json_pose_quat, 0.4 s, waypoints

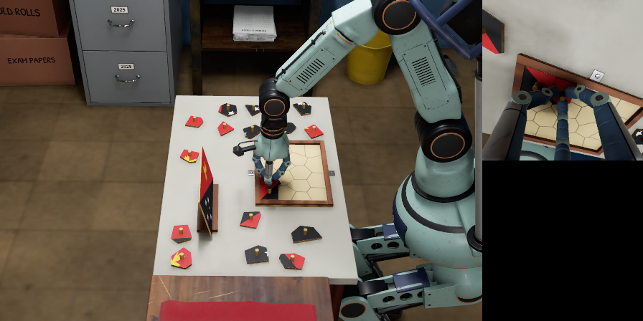R 399 -4 26, 0 0 -100, -15 -99 0, 13, tips 0 -16 146, 12 7 146, -12 7 146. Base. Camera 486 1253 1178, -1 -75 -66, -100 0 1
{"arm": {"position": [0.399, -0.004, 0.026], "rotation": [0.001, -0.997, 0.077, 0.001], "gripper": 0.013, "thumb": [0.000, -0.016, 0.146], "index": [0.012, 0.007, 0.146], "middle": [-0.012, 0.007, 0.146]}, "base": [0.000, 0.000, 0.000]}

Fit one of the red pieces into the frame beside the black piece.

{"arm": {"position": [0.400, -0.006, 0.039], "gripper": 0.015, "thumb": [0.000, -0.015, 0.146], "index": [0.014, 0.007, 0.146], "middle": [-0.014, 0.008, 0.146]}}
